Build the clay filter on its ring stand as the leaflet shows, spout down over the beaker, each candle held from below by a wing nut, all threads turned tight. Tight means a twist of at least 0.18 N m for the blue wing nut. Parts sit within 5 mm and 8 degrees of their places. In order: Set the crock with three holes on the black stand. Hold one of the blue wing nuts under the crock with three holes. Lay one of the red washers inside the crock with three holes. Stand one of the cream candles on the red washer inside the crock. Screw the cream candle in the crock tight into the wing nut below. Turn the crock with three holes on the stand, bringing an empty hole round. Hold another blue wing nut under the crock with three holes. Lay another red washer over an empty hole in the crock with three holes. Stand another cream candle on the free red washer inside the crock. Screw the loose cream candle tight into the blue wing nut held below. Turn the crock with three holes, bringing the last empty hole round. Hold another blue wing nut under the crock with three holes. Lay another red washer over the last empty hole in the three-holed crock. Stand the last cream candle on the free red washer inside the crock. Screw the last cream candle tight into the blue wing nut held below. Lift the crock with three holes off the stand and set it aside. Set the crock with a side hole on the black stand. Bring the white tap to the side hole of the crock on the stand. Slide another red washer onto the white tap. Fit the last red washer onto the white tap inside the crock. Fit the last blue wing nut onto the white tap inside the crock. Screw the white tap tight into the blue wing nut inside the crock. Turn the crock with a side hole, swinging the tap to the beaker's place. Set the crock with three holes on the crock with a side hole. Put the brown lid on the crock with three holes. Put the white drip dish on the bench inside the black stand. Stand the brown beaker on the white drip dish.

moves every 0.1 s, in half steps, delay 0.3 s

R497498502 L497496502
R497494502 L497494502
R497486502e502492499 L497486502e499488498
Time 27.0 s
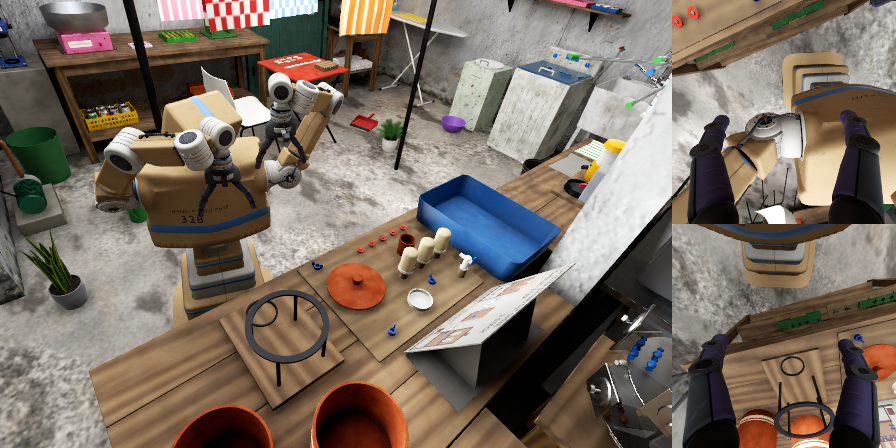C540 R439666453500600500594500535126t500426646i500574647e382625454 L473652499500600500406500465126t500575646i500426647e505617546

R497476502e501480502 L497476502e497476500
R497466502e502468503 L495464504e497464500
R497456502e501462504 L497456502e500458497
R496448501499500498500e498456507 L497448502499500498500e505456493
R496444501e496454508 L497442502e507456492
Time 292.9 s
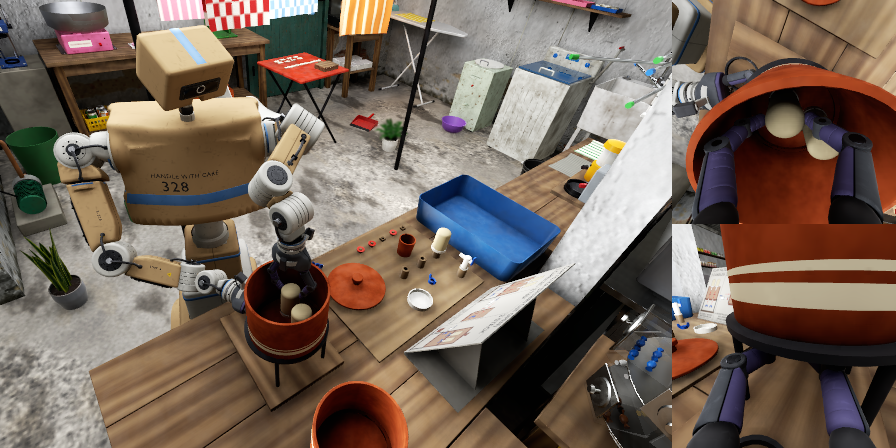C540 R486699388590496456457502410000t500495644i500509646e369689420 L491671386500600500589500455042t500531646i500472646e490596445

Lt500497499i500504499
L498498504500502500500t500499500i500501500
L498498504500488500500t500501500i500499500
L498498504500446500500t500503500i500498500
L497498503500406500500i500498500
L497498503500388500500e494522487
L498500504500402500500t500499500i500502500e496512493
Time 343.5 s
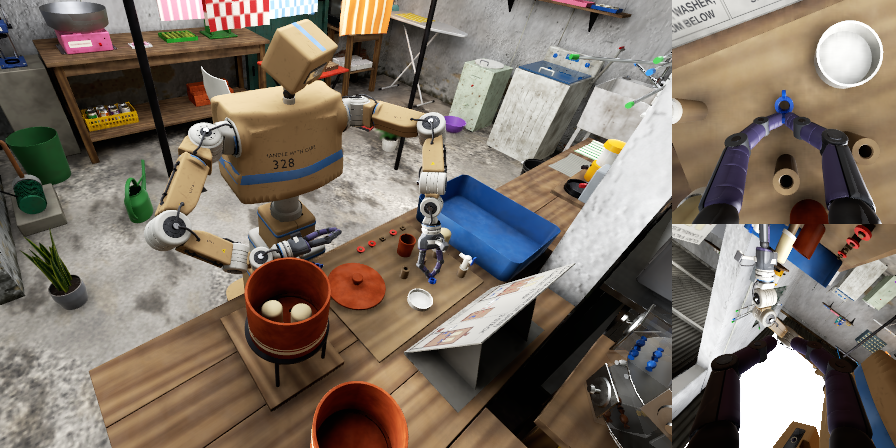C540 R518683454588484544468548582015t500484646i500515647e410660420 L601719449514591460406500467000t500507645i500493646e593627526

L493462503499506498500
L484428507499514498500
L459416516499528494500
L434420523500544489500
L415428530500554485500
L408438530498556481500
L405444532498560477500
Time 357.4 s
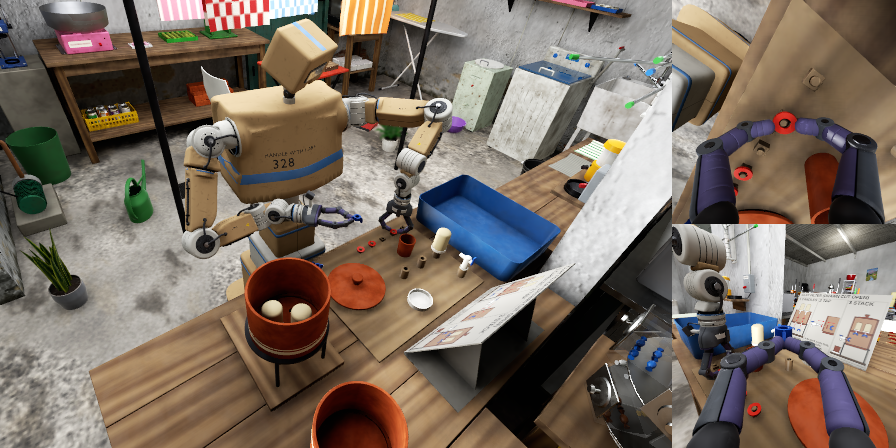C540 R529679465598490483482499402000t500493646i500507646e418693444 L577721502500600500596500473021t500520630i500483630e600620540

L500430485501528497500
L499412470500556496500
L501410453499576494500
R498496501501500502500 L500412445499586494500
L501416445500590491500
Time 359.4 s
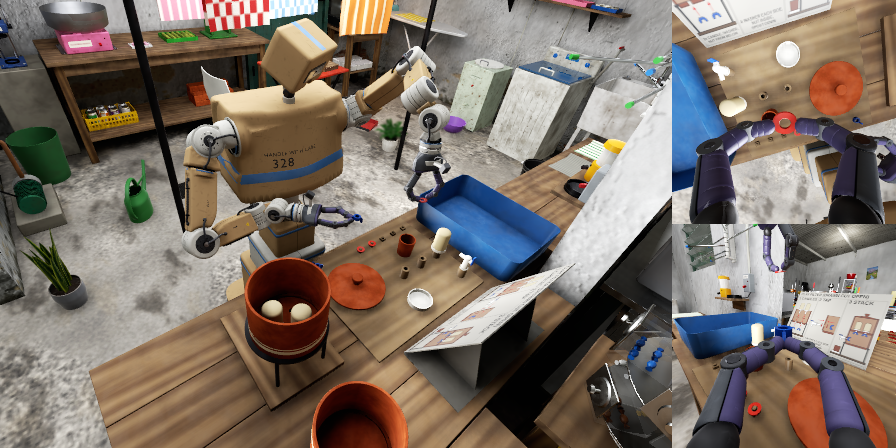C540 R529678465598491482482500402000t500493646i500507646e418692444 L580649457506597477405499470020t500520631i500483630e569581531

hold
L499498503497500499500 B500499500
B500492496
B499478489
B499463482
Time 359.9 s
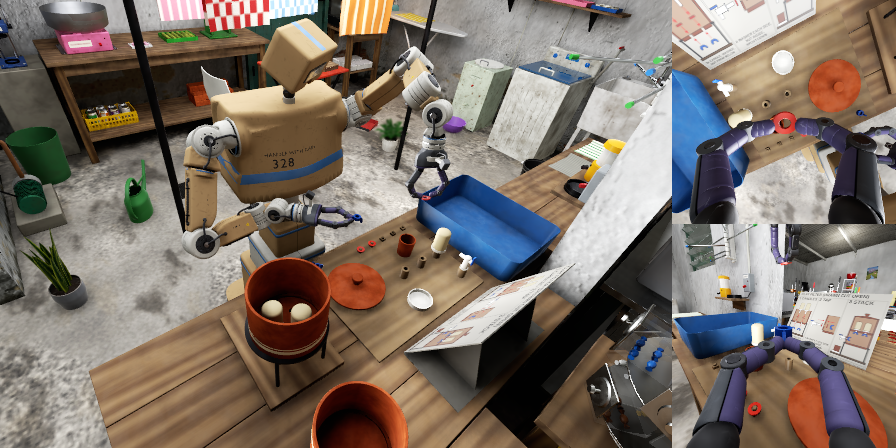C540 R529678465598491483482499402000t500493646i500507646e418692444 L581647456506597475403500476020t500520631i500483630e568581530

B499451476
B498443472
L496498502 B498443472
B498446474
R503498505 B498454477
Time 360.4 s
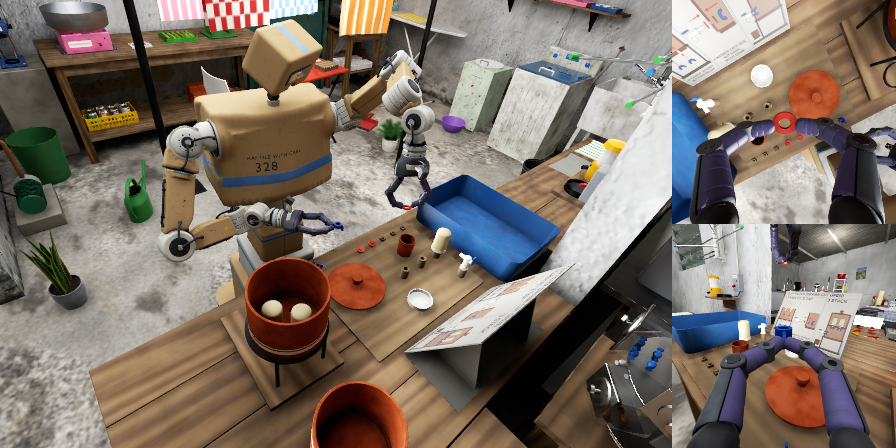C540 R504678448596491475475500403000t500493646i500507646e395692437 L554647435505597475401501484020t500520631i500483630e550581513

B499468484
B500482491
B501488494
B504481490
B508468483
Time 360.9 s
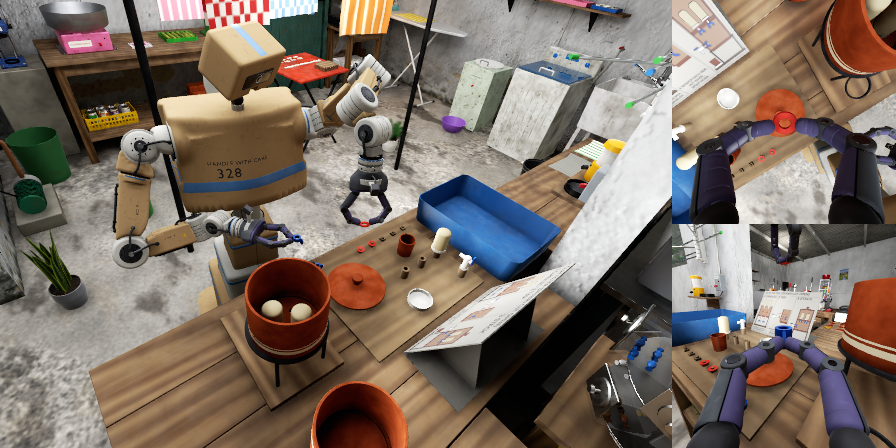C540 R484679437595491469469500405000t500493646i500507646e372692432 L533647421503597474401501490020t500520631i500483630e533581497

B512455477
B514447472
B514443470
B513448472
B511455477
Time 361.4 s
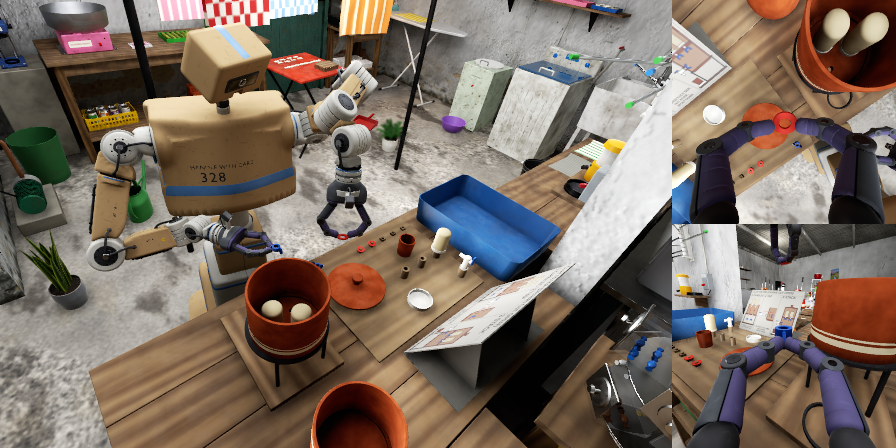C540 R461679419592491462462500408000t500493646i500507646e351692425 L509647399501597474400501498020t500520631i500483630e516581478

B508467483
B504482490
hold
hold
hold
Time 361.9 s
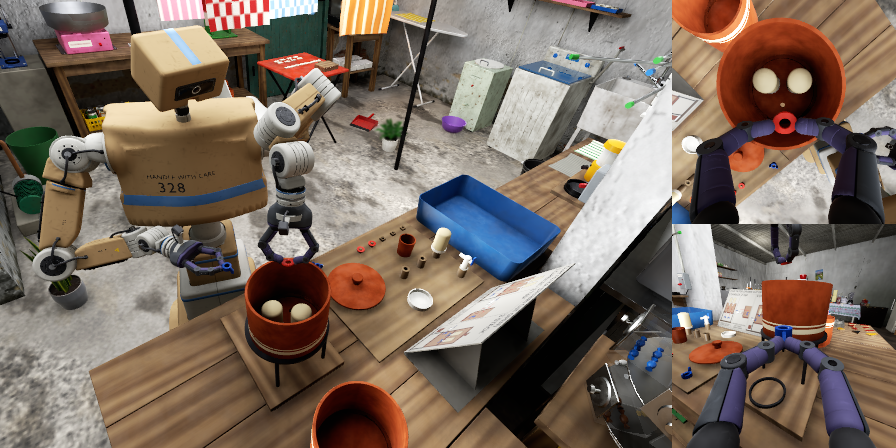C540 R441679407589491456456500410000t500493646i500507646e330692418 L488647384500597474400501504021t500520631i500483630e498581460

hold
hold
hold
hold
L504526505506500500500
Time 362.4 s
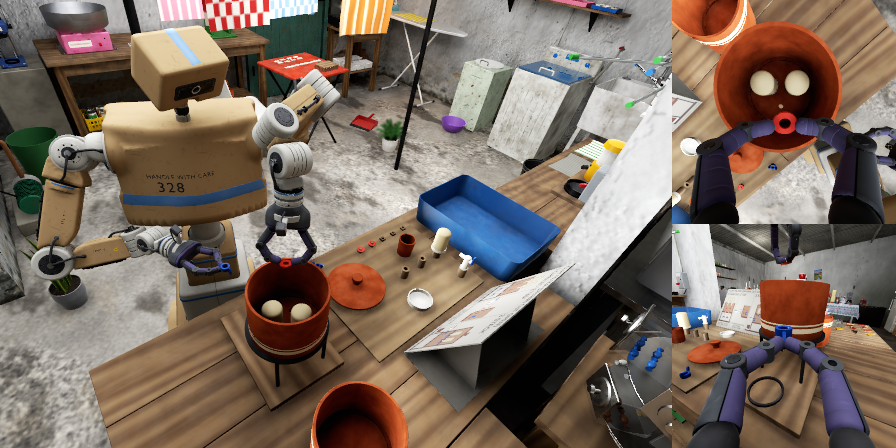C540 R442679407589491456456500410000t500493646i500507646e329692418 L488647384499597474400500504021t500520631i500483630e498581460

L507556505510500499500
L510576505516500500500
L509580508516498500500
L506574508516498500500
L506562508513500500500e502544465
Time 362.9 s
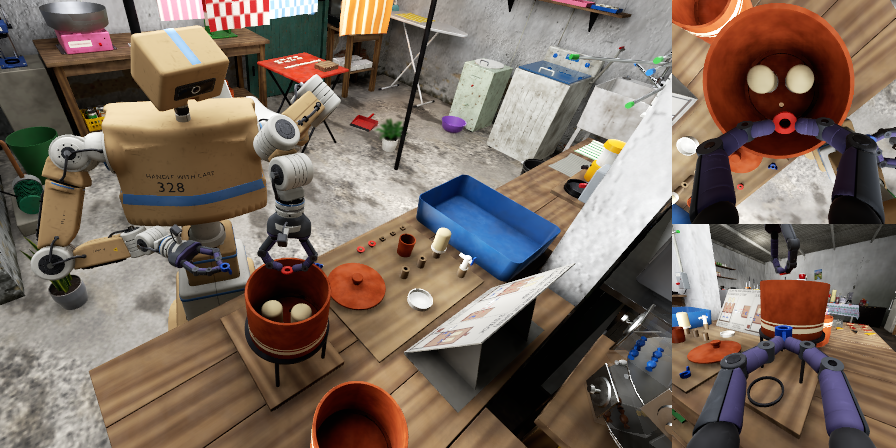C540 R442679408589491456456499410000t500493646i500507646e330692418 L490660385499598482400500504021t500520631i500483630e499585456

L504536505
hold
hold
hold
hold
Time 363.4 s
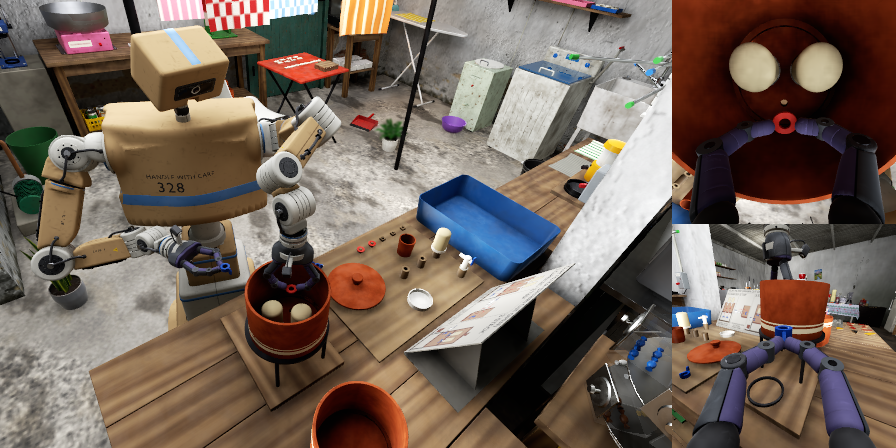C540 R442679408589491456456499410000t500493646i500507646e330692418 L492671386499599489400500503021t500520631i500483630e500593450

hold
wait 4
L498526501506506500500
L500556500512512498500
L500574500514514498500
L500570500512514498500
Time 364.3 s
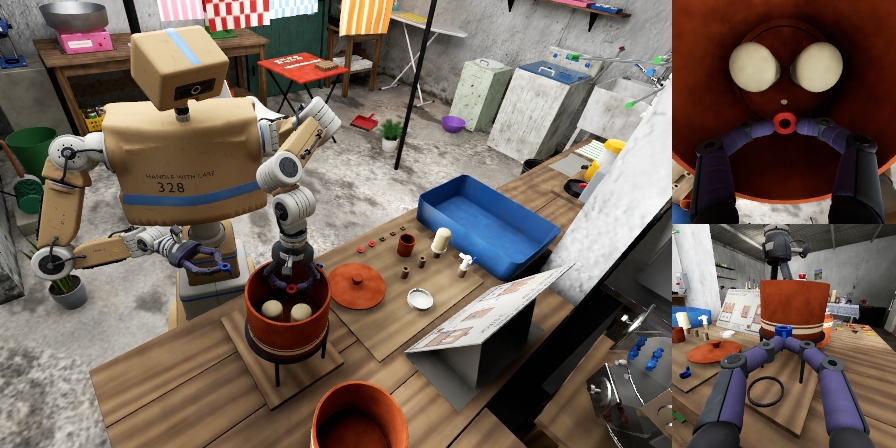C540 R442678408589491456456499410000t500493646i500507646e330692418 L492674386499600492400500506021t500520631i500483630e499594449

L500558503507510499500
L500540503503506500500
L498524504
L500516503
L500508503
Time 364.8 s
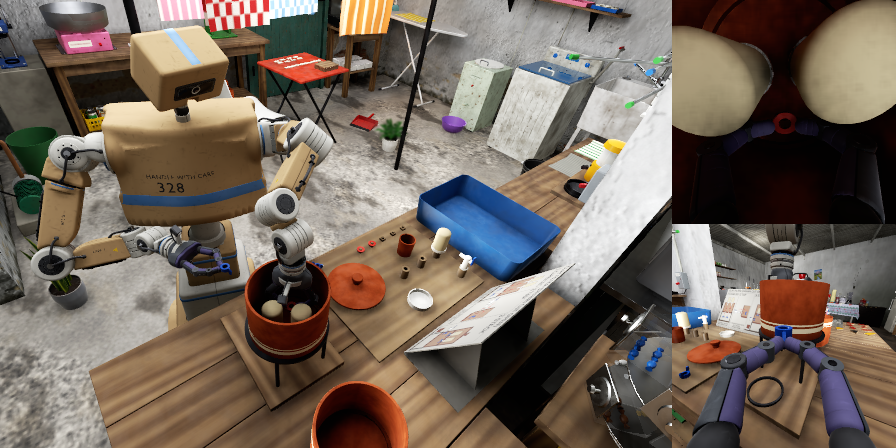C540 R442679408589491456456499410000t500493646i500507646e330692418 L492689386500600500401500515021t500520631i500483630e496604442

hold
hold
L500496503500500497500t500498498i500504498
Lt500499499i500501499
L500494503t500501500i500499500
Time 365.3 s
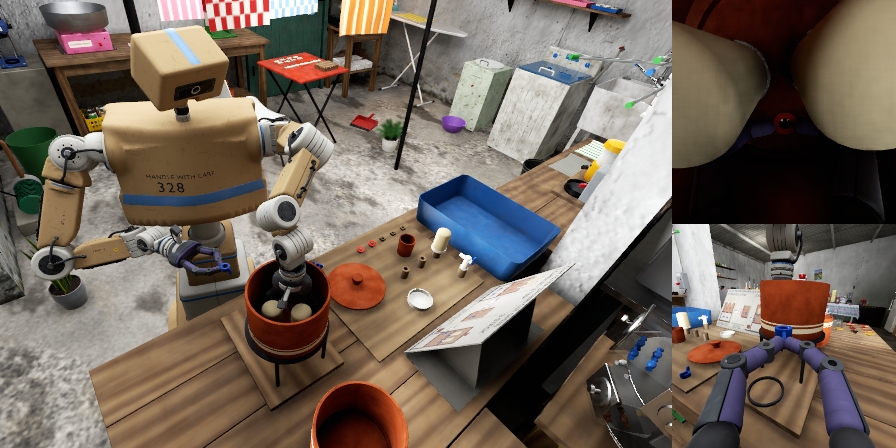C540 R442679408589491456456499410000t500493646i500507646e330692418 L492692386500600500401500515021t500520630i500483630e496605441

L500492503t500503500i500496500
L500490503t500505500i500495500
L498490504t500503500i500495500
L500490506
L501484504
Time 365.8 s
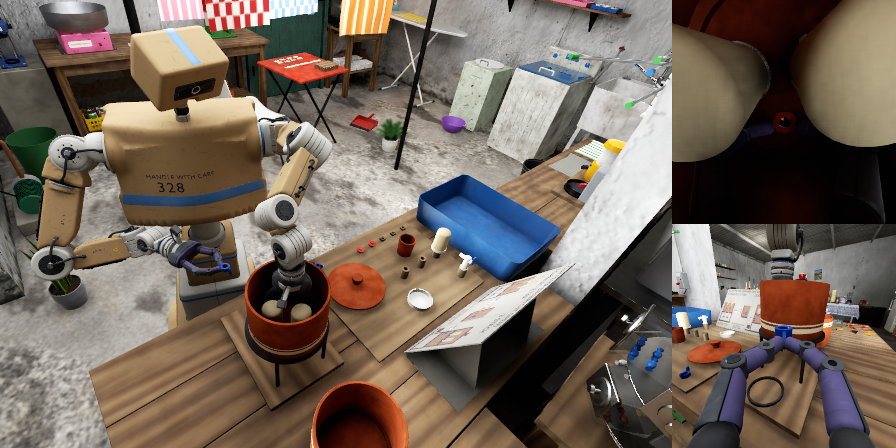C540 R442679408589491456456499410000t500493646i500507646e330692418 L492690386501600500401501515026t500522630i500480630e495604441

L500458503496500501500
L497428503491500502500
L498406504486500502500
L498394504481500503500
L498390504477500504500
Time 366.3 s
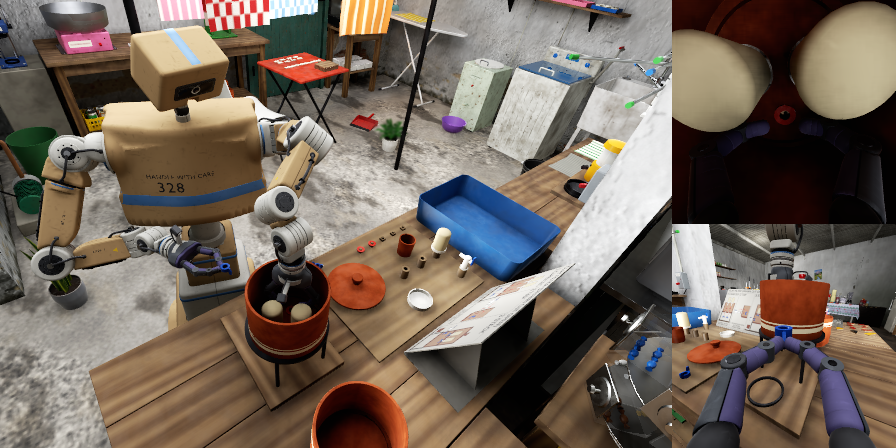C540 R442679407589491456456499410000t500493646i500507646e330692418 L492682386500600497401501515030t500524630i500477630e496599444

L500390506478500505500
L500404506483500504500
L498420504488500502500
Ri500462472 L498456501494500500500
L498480501497500500500
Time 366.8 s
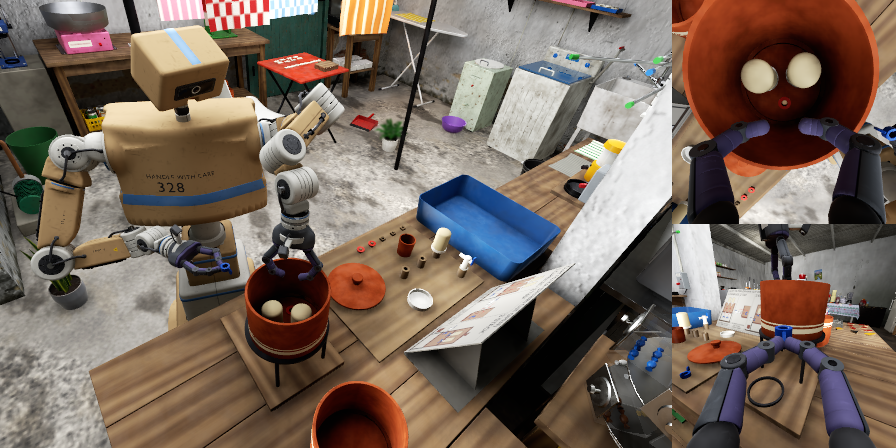C540 R442678408589491456456499410000t500493646i500507646e330692418 L491655386497598479401500515030t500524630i500477630e501585458

hold
hold
hold
hold
Lt500502502i500498502
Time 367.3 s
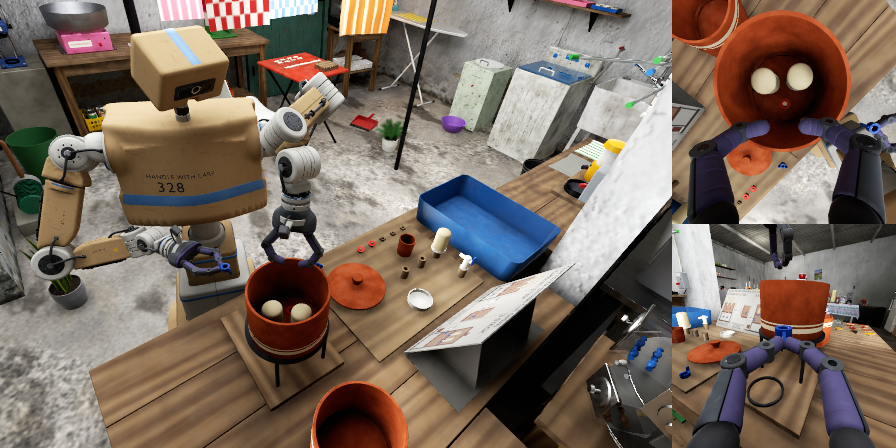C540 R442679408589491456456499410000t500493646i500507646e330692418 L491649386497597476401501515030t500524630i500477630e501582460

Lt500511510i500488511
Lt500526516i500469517
Lt500542514i500461514
Lt500536507i500466506
Lt500524500i500477500
Lt500511498i500487499
Li500494499
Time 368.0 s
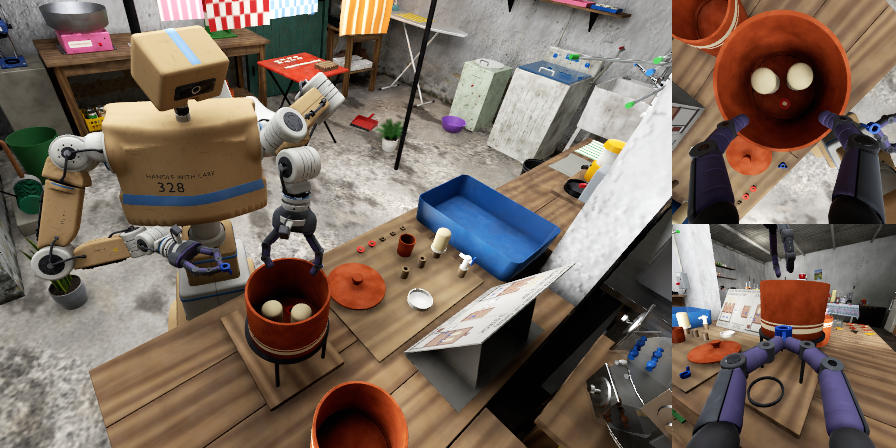C540 R442679408589491456456499410000t500493646i500507646e330692418 L491649386497597476401501515109t500564648i500439648e501582460

hold
B500504504
B498515516
B495531533
B492544546
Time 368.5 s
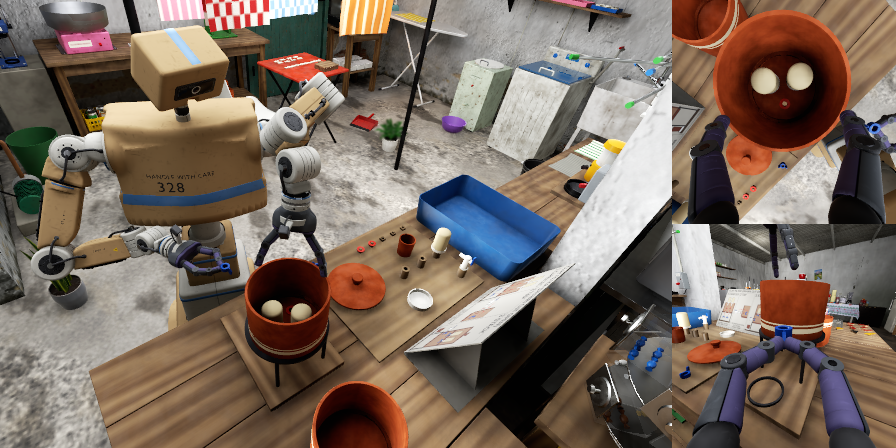C540 R443679408590491457456500410000t500493646i500507646e330692418 L492649386497597476401501515126t500575646i500426647e501582460

B491550553
B491550554
B493544548
B495532533
L491498496 B498517517
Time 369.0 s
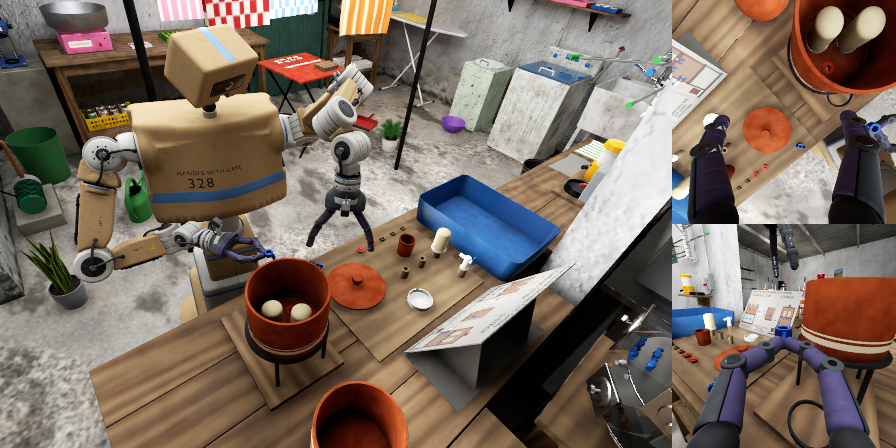C540 R478679429596491473473499404000t500493646i500507646e362692418 L531649416501597476400500497126t500575646i500426647e524582487

B500512513
B501522524
B502537540
B503548551
B503551555
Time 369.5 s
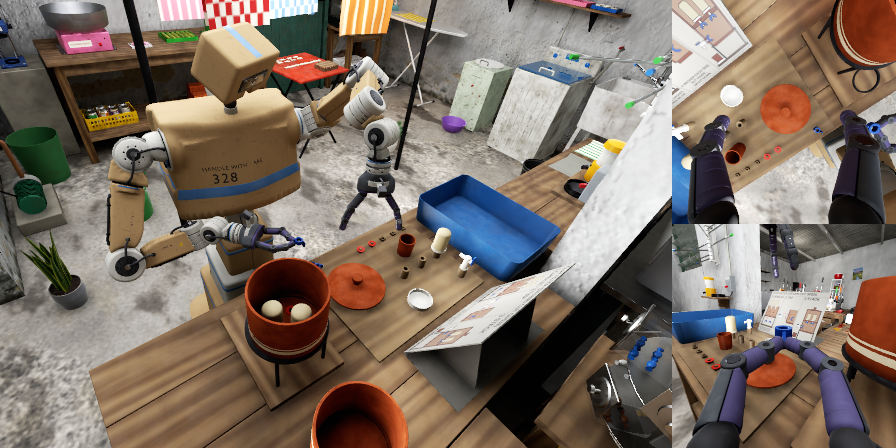C540 R492679438598490482482500402000t500493646i500507646e379692419 L545649430504597477401502488126t500575646i500426647e534582503

B503548553
B502539544
B502524526
hold
hold
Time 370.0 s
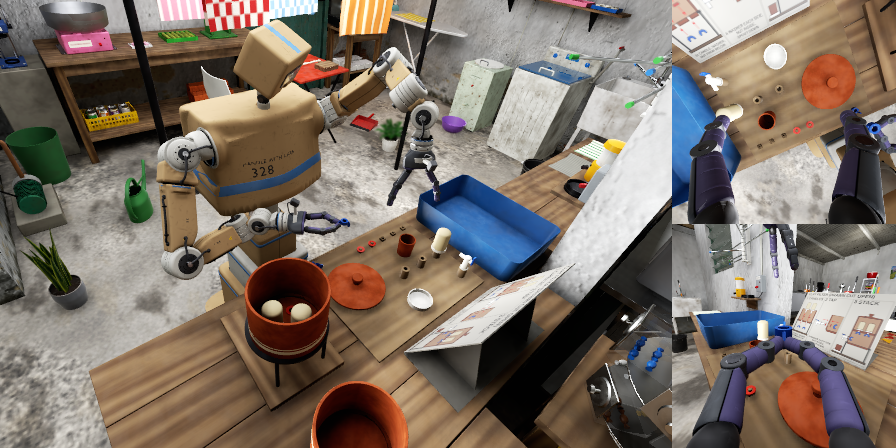C540 R524679462600491498498499400000t500493646i500507646e416692424 L578650463507597477404500472126t500575646i500426647e554582534

hold
hold
hold
hold
hold
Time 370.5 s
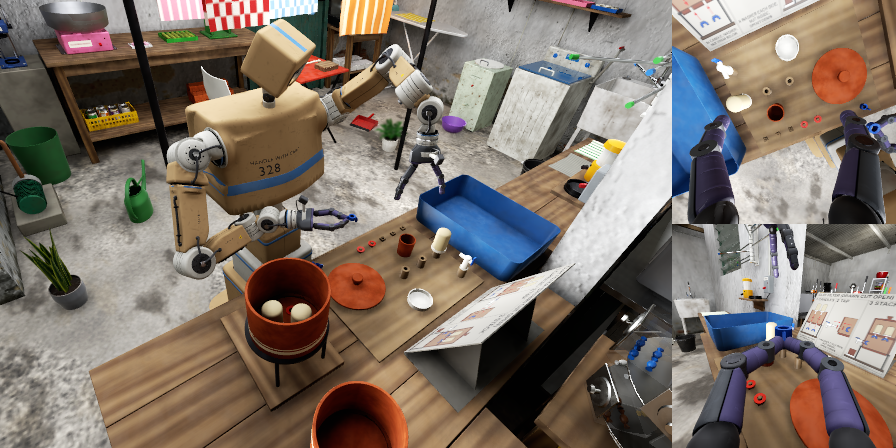C540 R526679464600491500500499400000t500493646i500507646e420692425 L580650466508597477405501470126t500575646i500426647e555582537

hold
L510508506498480507500t500489500i500511500
L521518511495458512500t500488500i500512500
L531526515494444516500t500489500i500511500
L531526517492440518500t500492499i500510499
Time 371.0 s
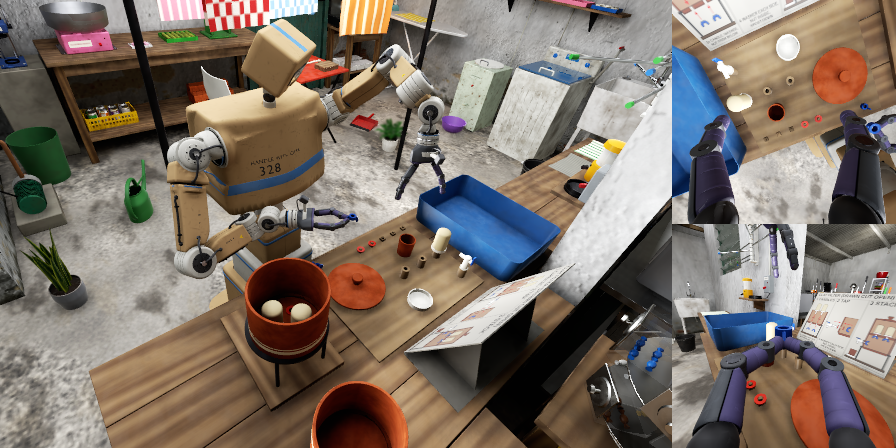C540 R526678464600491500500499400000t500493646i500507646e420692425 L580650467507597477406499466126t500573646i500429647e556583537

L529524515493438520500t500493500i500511500
L529524515495434520500t500494500i500511500
L528524512495436520500t500494500i500512500
L526524512497434519500t500493500i500511500
L526522512497434519500t500493500i500511500
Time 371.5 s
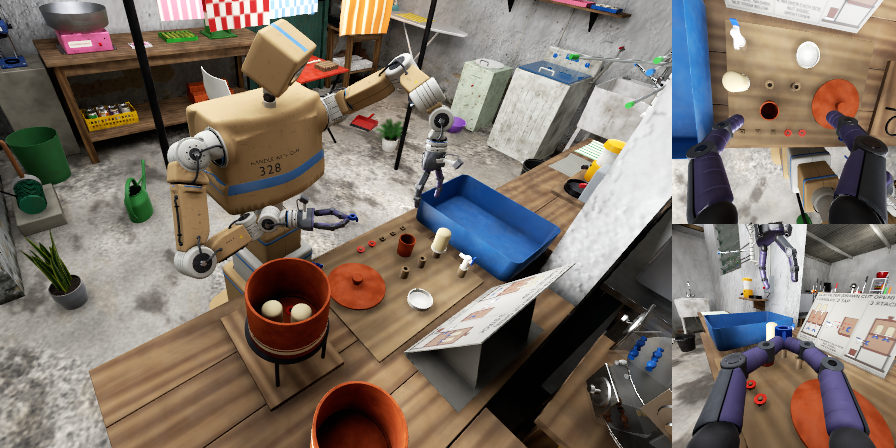C540 R526679464600491500500499400000t500493646i500507646e420692425 L589657470504597475439482423093t500557646i500447647e565590540

L524520513497436519500t500492500i500505500
L524520513497436519500t500492500i500504500
L524522513497436519500t500492500
L523520511499436519500t500503500i500504500
L524520513499434519500t500498500i500509499e507514496
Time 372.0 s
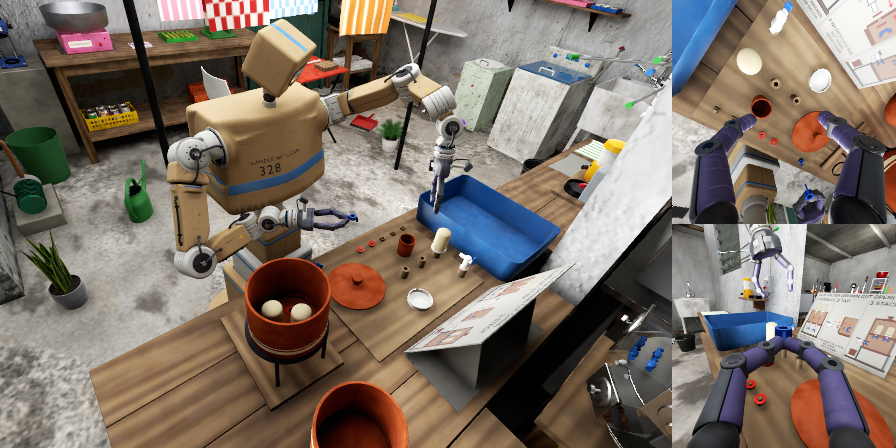C540 R526679464600491500500499400000t500493646i500507646e420692425 L596664473502596473496473404070t500546646i500459647e571597541

L523520511499436519500i500502500
L524520513499436519500t500493499i500505499
L523522511501436518500t500499500i500497500
L523524511501436518500t500498500i500496500e505520488
L521524511501436518500
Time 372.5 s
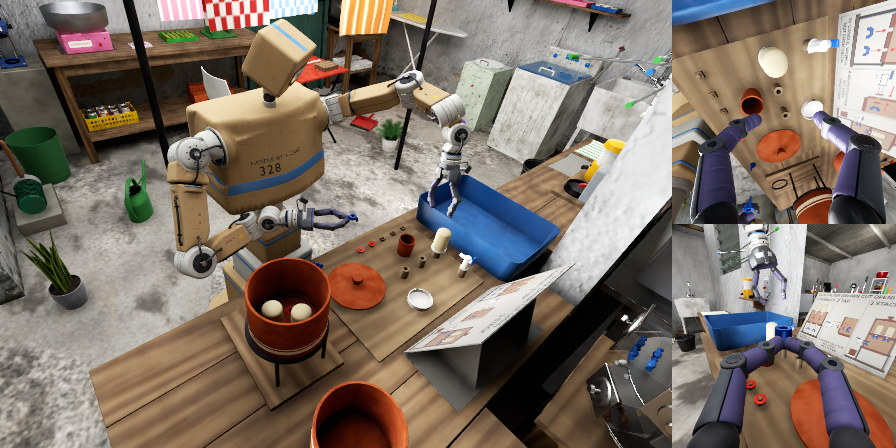C540 R526679464600491500500499400000t500493646i500507646e420692425 L603670475500596473555477420060t500541646i500465646e574602542

L522524513501436518500t500499500
L522530513501436518500
L521532511502436518500e502526485
L517532508501442514500
L507526504501454512500
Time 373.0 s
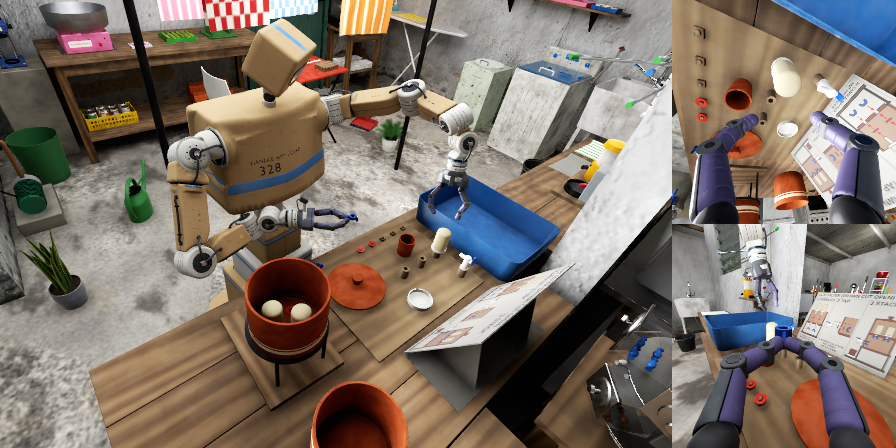C540 R526679464600491500500499400000t500493646i500507646e420692425 L610677478499596473593491465062t500540646i500462646e576609540

L503516503501474506500
L499504502500490502500
hold
hold
hold
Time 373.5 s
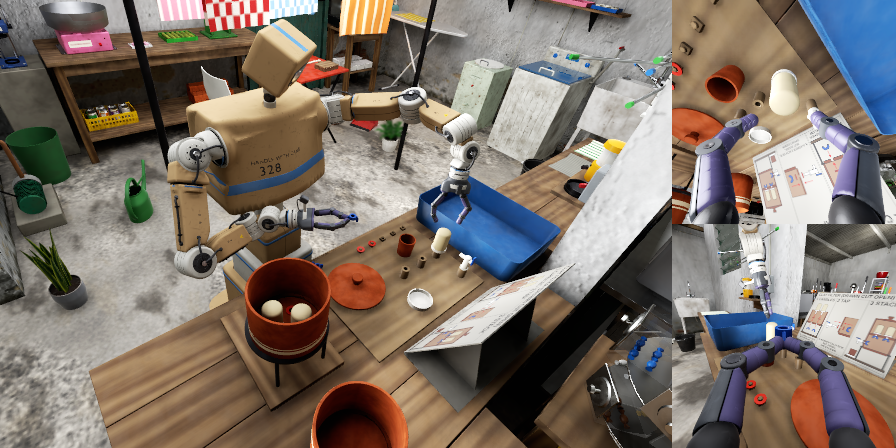C540 R526679464600491500500499400000t500493646i500507646e420692425 L613683479499597474600500498062t500540646i500462646e576613538

Rt500525485i500462471
hold
L495498503
hold
hold
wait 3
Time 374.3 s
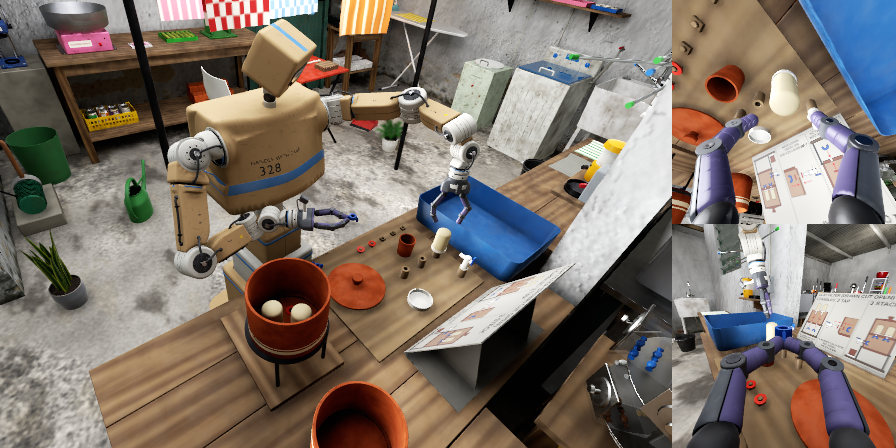C540 R526679464600491500500499400000t500493646i500507646e420692425 L613683479499597474600500498062t500540646i500462646e577613539

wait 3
L497518497
L498540492
L498548492
L498542492
L497530495
L496520499
L496510501
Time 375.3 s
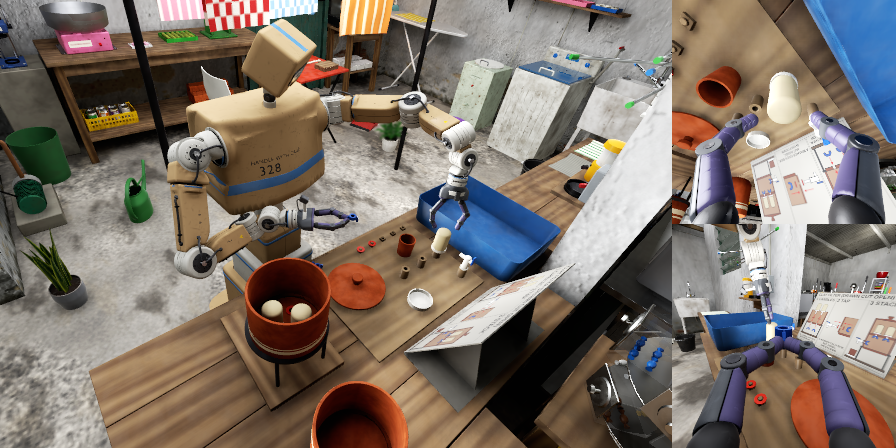C540 R526679464600491500500499400000t500493646i500507646e420692425 L613692478499597474600500498062t500540646i500462646e577618537

hold
hold
Lt500495500i500505500
hold
Lt500495500i500505500
Lt500495500i500505500
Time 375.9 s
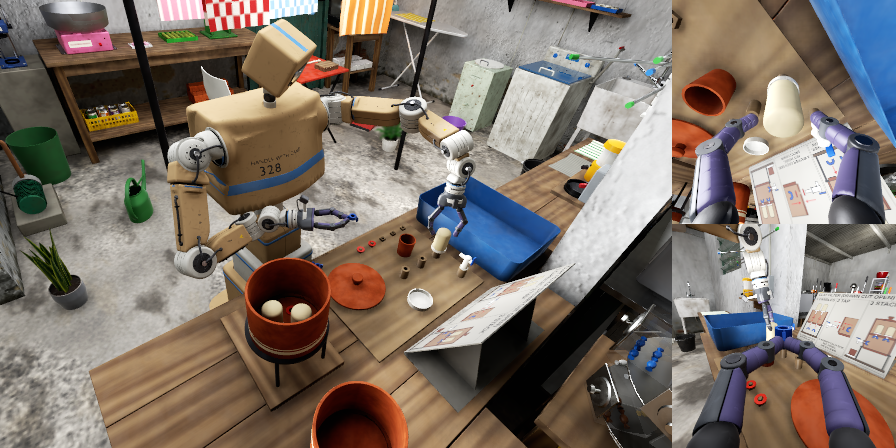C540 R526679464600491500500499400000t500493646i500507646e420692425 L613696477499597474600500498058t500537646i500463646e578620537

Lt500495500i500505500
Lt500495500i500505500
Lt500495500i500505500
Lt500495499i500507499
Lt500484495i500523493
Lt500474490i500538484
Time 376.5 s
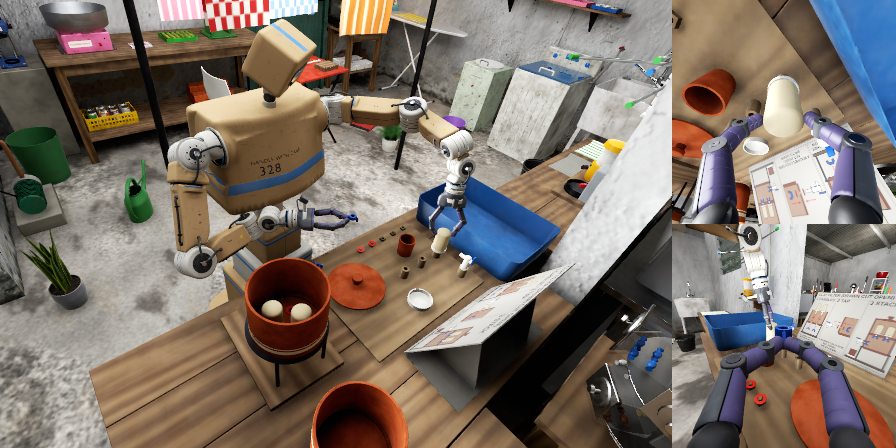C540 R526679464600491500500499400000t500493646i500507646e420692425 L613696477499597474600500498044t500530646i500469647e578620537

Lt500471488i500542480
Lt500471488i500543480
hold
Lt500472489
hold
L496494501
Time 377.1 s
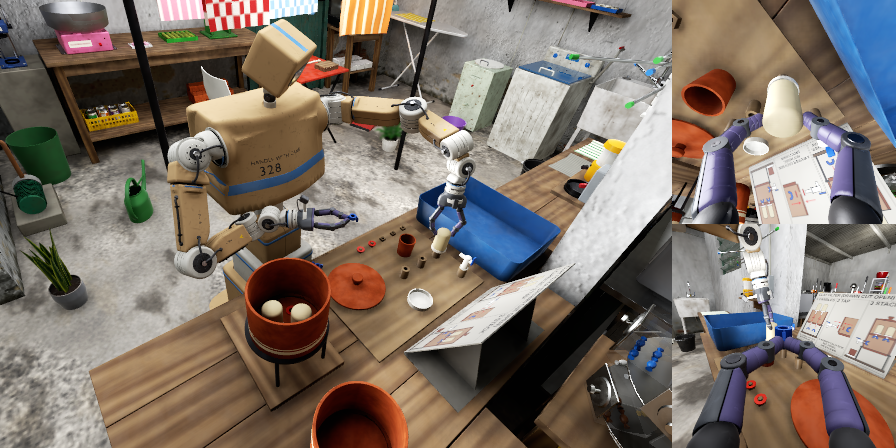C540 R526679464600491500500499400000t500493646i500507646e420692425 L613696477499597474600500498041t500528645i500471646e578620537

L496486501
L496476501
L494466501
L494460501
L497454503
L495450503
L490434501498498500500
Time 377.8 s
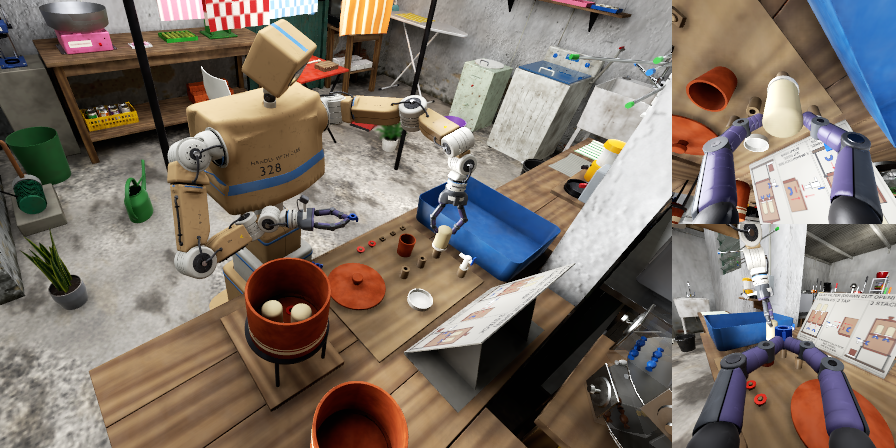C540 R526679464600491500500499400000t500493646i500507646e420692425 L613691477499597474600500498041t500528645i500471646e577617536

L483418498494496500500e488454511
L462404497491492498500e494440541
L439394495489486499500e493434555
L423392490487482499500e487434553
L414396487487482499500e476436543
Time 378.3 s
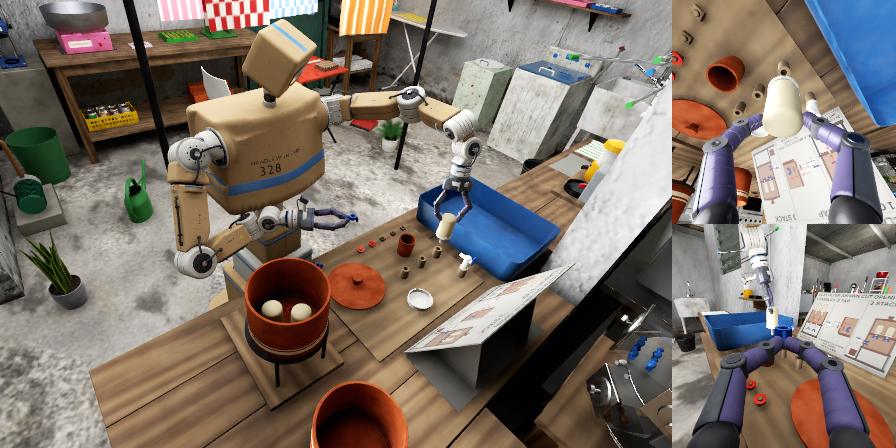C540 R526679464600491500500499400000t500493646i500507646e420693425 L612675476501596471600499500041t500528645i500471646e575606540

L412398485489480497500e466436527
L409396484491478496500e454434514
L411400483493478496500e441430503
L414402485495480495500e434432492
L425414488497482495500e437444487
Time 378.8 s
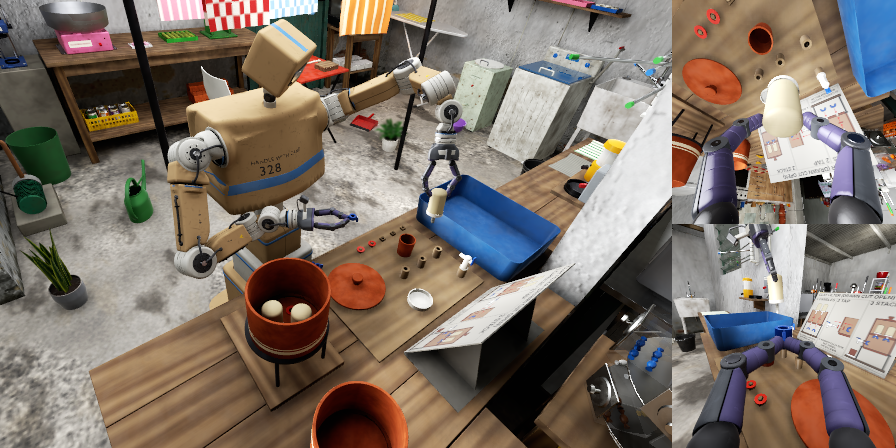C540 R526679464600491500500499400000t500493646i500507646e420692425 L592648473509592462598497517041t500528645i500471646e568588552

L444438491497486497500e445458487
L467464494498492499500e463476491
hold
L499496502500500500500
hold
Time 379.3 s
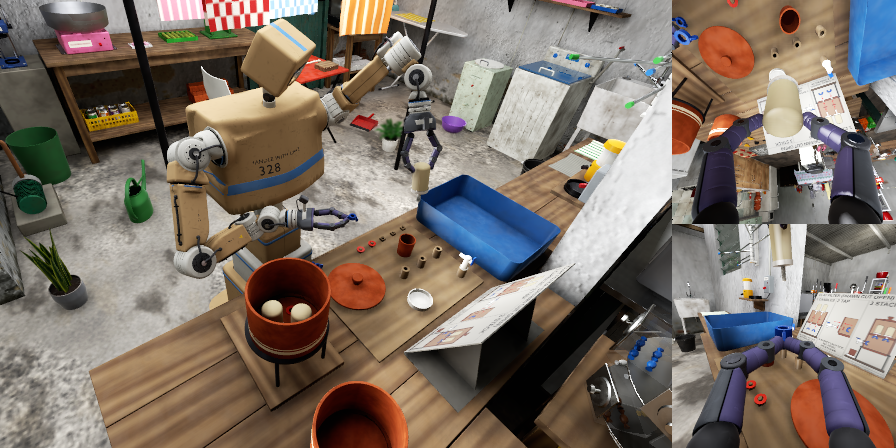C540 R526679464600491500500499400000t500493646i500507646e420692425 L573627469520590460594494533041t500528645i500471646e553575551

hold
hold
B499497496
B496486484
B493471467
